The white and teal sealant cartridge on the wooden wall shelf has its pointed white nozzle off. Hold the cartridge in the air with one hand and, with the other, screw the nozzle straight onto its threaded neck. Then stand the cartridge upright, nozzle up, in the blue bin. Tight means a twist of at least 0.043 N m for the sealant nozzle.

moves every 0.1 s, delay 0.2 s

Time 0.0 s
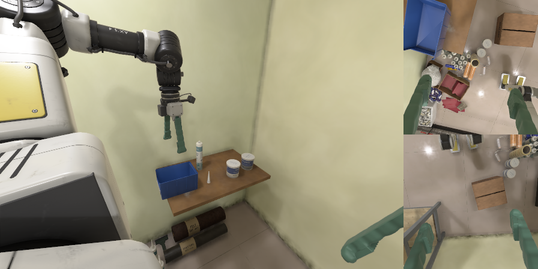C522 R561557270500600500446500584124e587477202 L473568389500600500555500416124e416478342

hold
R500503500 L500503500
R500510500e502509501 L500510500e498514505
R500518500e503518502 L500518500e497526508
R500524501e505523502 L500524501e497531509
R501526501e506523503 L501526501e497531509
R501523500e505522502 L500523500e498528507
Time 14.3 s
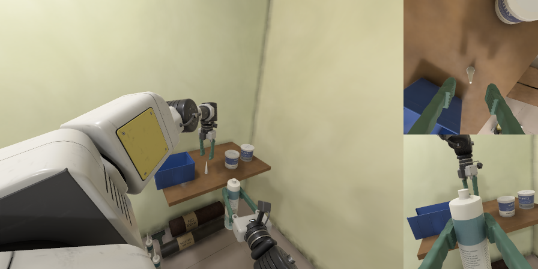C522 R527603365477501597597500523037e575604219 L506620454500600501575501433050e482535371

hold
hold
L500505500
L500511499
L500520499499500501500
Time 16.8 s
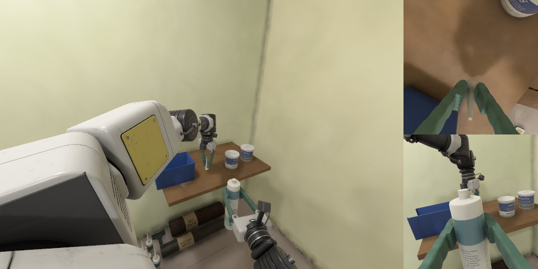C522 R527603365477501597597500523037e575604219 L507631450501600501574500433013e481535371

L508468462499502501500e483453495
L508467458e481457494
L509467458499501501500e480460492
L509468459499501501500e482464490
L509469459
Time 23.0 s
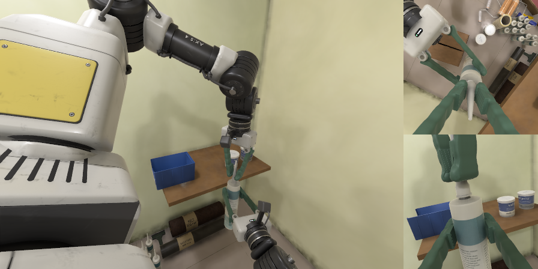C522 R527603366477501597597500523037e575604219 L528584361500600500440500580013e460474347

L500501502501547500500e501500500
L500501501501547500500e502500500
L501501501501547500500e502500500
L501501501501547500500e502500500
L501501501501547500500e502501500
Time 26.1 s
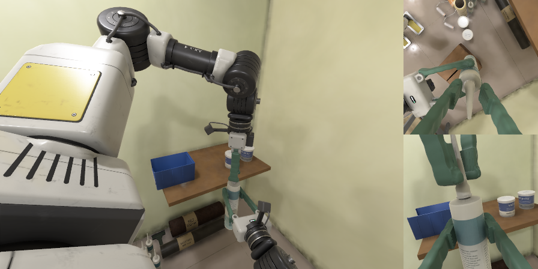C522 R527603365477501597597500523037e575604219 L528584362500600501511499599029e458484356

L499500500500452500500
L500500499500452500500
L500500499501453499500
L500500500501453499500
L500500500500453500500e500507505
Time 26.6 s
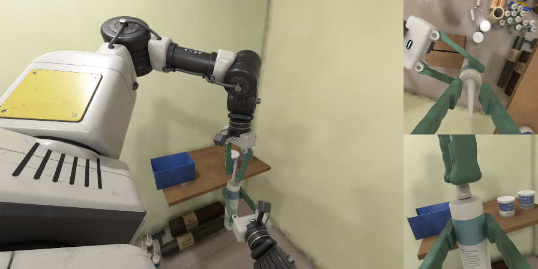C522 R527602365477501597597500523037e575604219 L528584361500600501429499570029e457488359

L500500499500453500500
L501500499500452500500
L500499499500452500500
L500500499500453500500e500506504
L500500500500453500500
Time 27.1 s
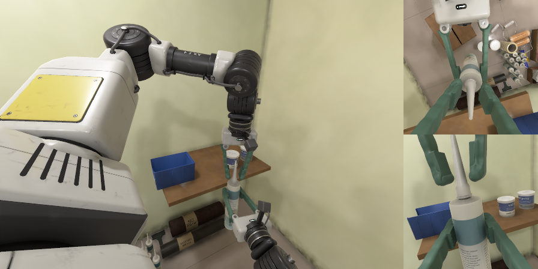C522 R527602365477501597597500523037e575604219 L528584361500600501401500487029e457490361

L500500501500453500500
L501500500500453500500
L500500499500454500500e501507504
L500500500501455500478
L501500501501468500500e500496498
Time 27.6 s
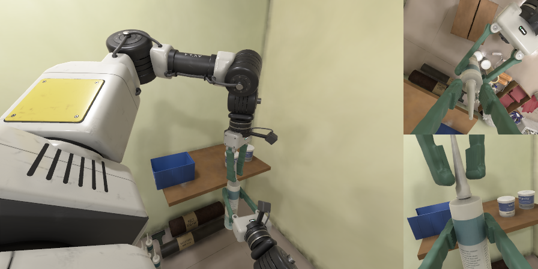C522 R527602365477501597597500523037e575604219 L528584361500600500448500414029e457493362

L500500500500486500500
hold
L500500500500502500500
L500500500500516500500
L500500500500535500500
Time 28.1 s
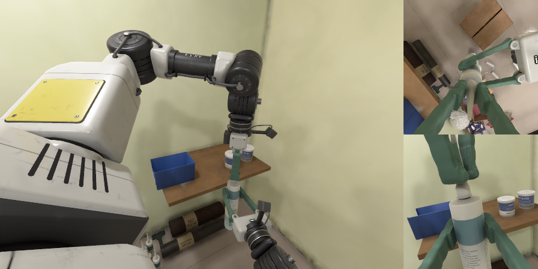C522 R527603366477501597597500523037e575604219 L528584361499600501474501403013e458493362

L500500499500545500500
L499500499499547500500
L499500500499547501500
L500500500500547501500
L500500500500547501500
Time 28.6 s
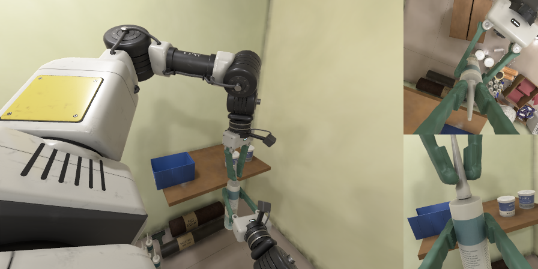C522 R527603365477502597597500523037e575604219 L528584361500600500413500450012e457490360

L499500500500548501500
L499500500500548501500
L499500501500547501500e502495496
L499500501500547501500
L499500501501547501500
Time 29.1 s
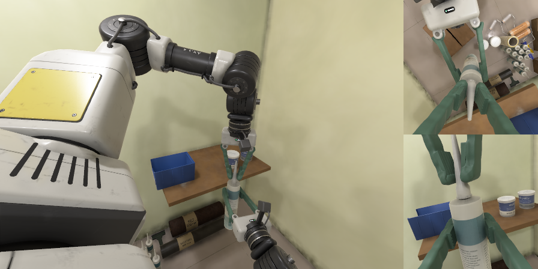C522 R527602366477501597597501523037e575604219 L528584361501600500407500538012e457486358

L499500500501547501500
L499500500501547501500e504494495
L500500501501548501500
L500500502501548501500
L500500501501547501500
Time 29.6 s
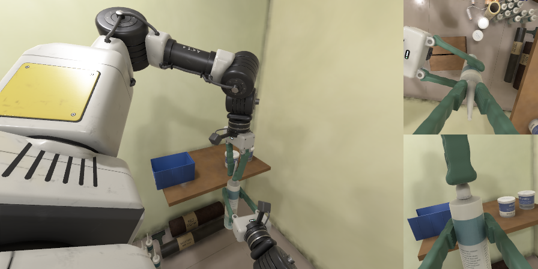C522 R527603366477501597597500523037e575604219 L528584361501600500473501596012e457483355

L500500501502547501500
L500500501502547500500e504494494
L500500501501547500500
L500500501501548500500
L501500501501548500500
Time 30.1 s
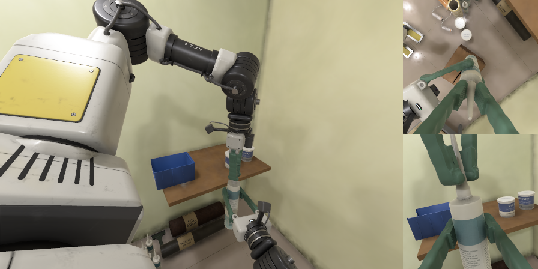C522 R527603366477501597597500523037e575604219 L528585362500600499559500581012e458479352

L501500500501547500500
L501500500501548500500e503493493
L500500500500550500500
L500500500500541500500
L501500500500521500500
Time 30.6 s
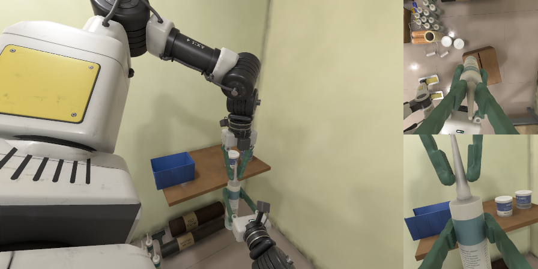C522 R527603366479501598598500521037e574604219 L528585362500600500600500505014e460475348

hold
hold
hold
R499499500500499499537
hold
hold
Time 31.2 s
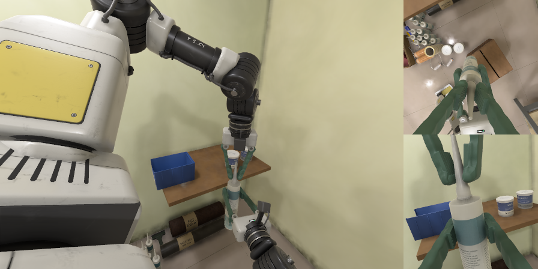C522 R527603366478501598598500522037e575604219 L528585362500600500599500488012e461474347

hold
R501501500500499500500
hold
hold
hold
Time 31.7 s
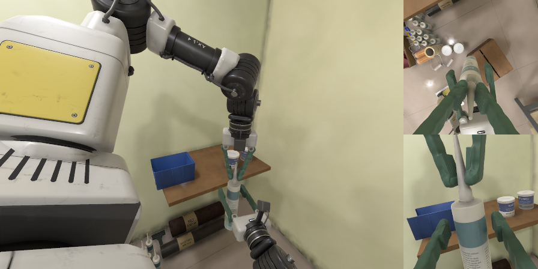C522 R527602366477501597597500523074e575604219 L528585362500600501599500486012e461474347

R501501496 L499497502
R502501491 L498493506500498500500e495503503
R504500483 L497486514500494500500e492506507
R506499472 L495480523500491500500e491508509
R508499465 L492473530500489500500e491505506
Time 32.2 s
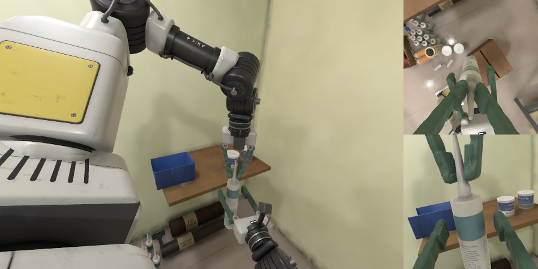C522 R528602363477501597597500523075e577605216 L528583364500600500599500489012e459476349

R508500463 L487468534501487501500e493498499
R506500468 L482466535501485501500e495492493
R504500478 L477466534501485501500e494488488
R502500489 L473469533501485501500e493488488
L469473533501485501500e493491491
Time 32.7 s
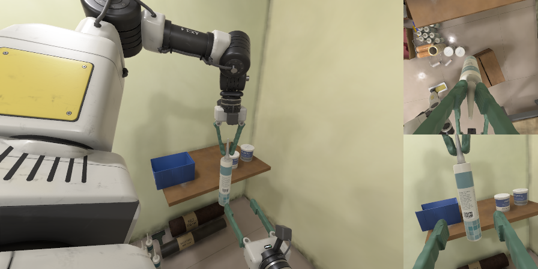C522 R532602345477501597597500523075e586609201 L520567381500600500599500513012e454474348

R500500500 L466480533501485501500e494492492
R500500500 L464487534501485500500e496493493
L463492536501485500500
L462497537501485501500
L461499538501485501500
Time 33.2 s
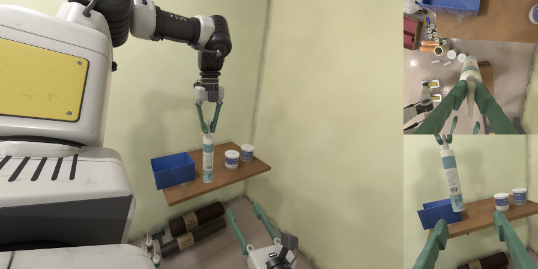C522 R532602344477501597597500523075e587609200 L502556400500600500591500541012e450471345

L462500538501485501500
L462500537501485501500
L462500537501485501500
L461499537501485501500
L461500538501485501500e513513511
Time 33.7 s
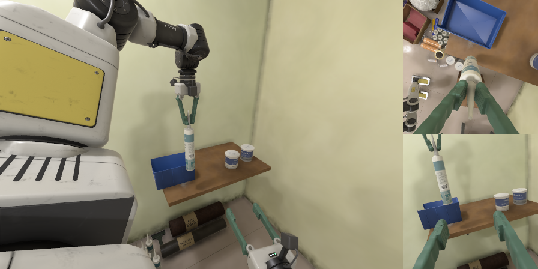C522 R532602344477501597597500523075e587609200 L480555420499600500576501566012e453476349

L464500536501486500500e511514512
L468499531501488500500e506516513
L475499524501491501500e502514511
L483499515501494501500
L491500508501496500500
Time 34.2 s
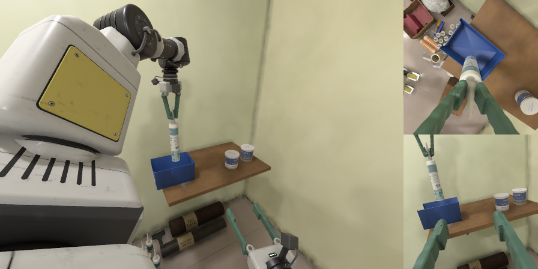C522 R532602344477501597597500523075e587609200 L461555439498600500556501583012e458485357

hold
L500499500
hold
hold
hold
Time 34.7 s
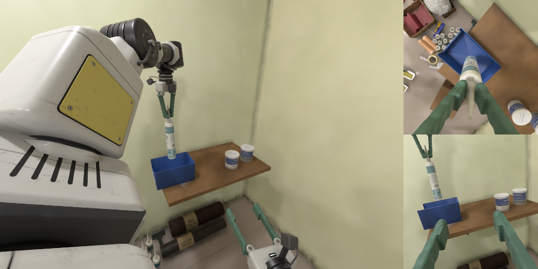C522 R532602344477501597597500523075e587609200 L457556442498600501552500585012e458487358

L500505500
L501512500
L501524499e490499500
L501535499e486501501
L501543499
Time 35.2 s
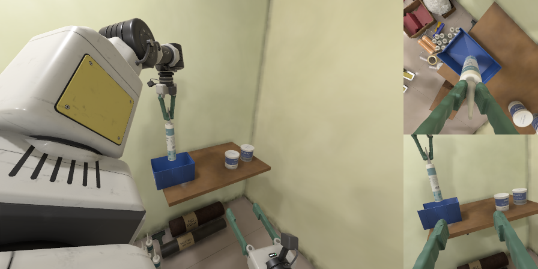C522 R532602344477501597597500523075e587609200 L457562442498600501552501585012e455487358

L501547499
L501543498
L501535498
L501524499
L500515499
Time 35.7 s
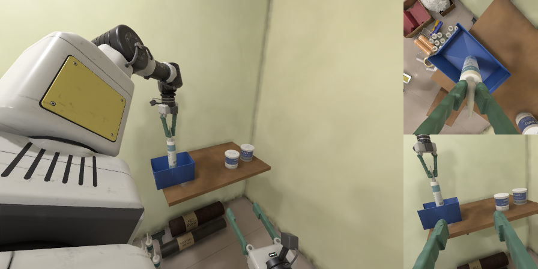C522 R532602343477501597597500523075e587609200 L458585441498600501552500585012e448492361

L500508500
L500504500
hold
hold
hold
L500501500500500500538
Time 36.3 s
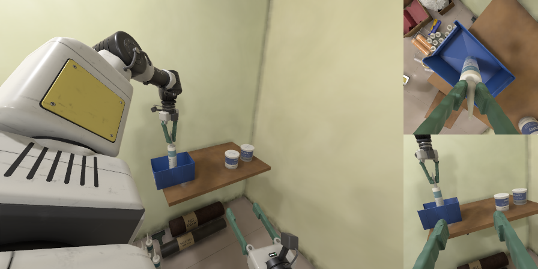C522 R532602344477501597597500523075e587609201 L458590441498600501552500585012e447493363

hold
hold
hold
hold
hold
hold
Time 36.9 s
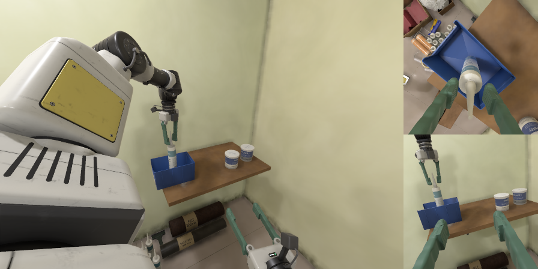C522 R532602344477501597597500523075e587609200 L458590441498600501552500585050e447493363

hold
L500497500
L500491500
L500481500
L501471499
L501463496
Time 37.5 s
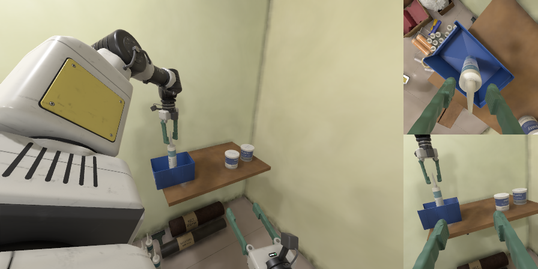C522 R532602344477501597597500523075e587609200 L458586441498600501552500585050e448492362

L500458491
L499461484e501479485
L499469478
L499479479
L498488484
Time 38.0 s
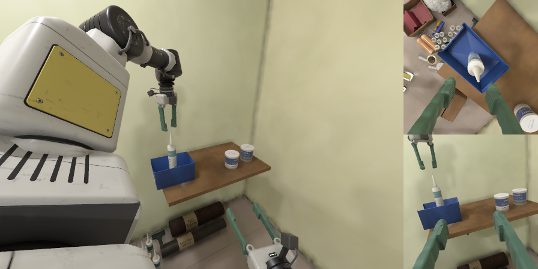C522 R532602344477501597597500523075e587609201 L458566435499600502552499585050e448480353

L499494490
hold
hold
hold
hold
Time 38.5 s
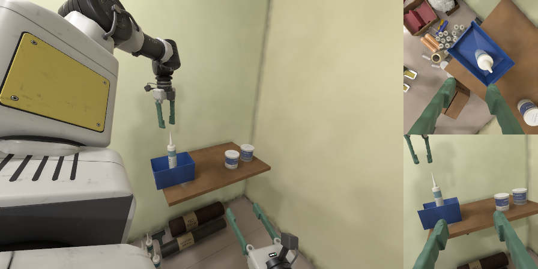C522 R532602344477501597597500523075e587609200 L458562430498600501552500585050e446476350

hold
hold
hold
hold
hold
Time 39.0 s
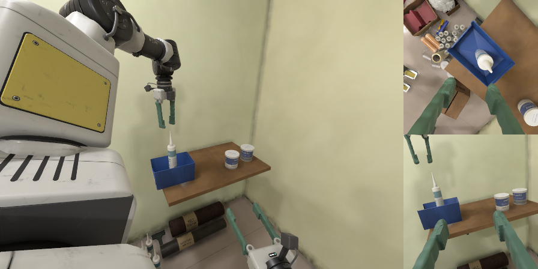C522 R532602344477501597597500523075e587609200 L458562430498600501552500585050e446476350

hold
hold
hold
hold
hold
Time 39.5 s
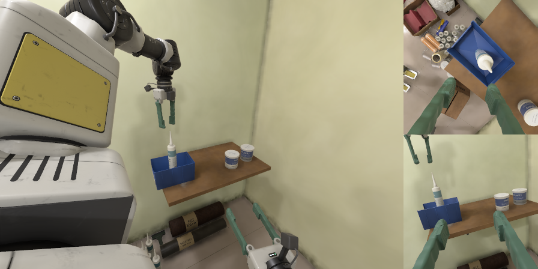C522 R532602344477501597597500523075e587609201 L458562430498600501552500585050e446476350

done
